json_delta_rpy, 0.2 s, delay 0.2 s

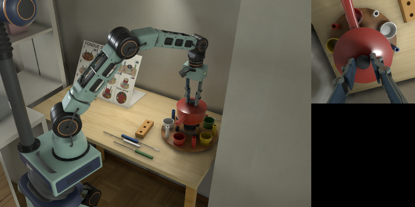R 584 -176 206, 0 0 -100, -19 98 0, 35. Base. Camera -423 -888 997, 61 57 -56, 69 -72 1

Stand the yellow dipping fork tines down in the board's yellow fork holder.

{"arm": {"position": {"x": 0.0, "y": 0.0, "z": 4.0}, "grip": 0.29}}
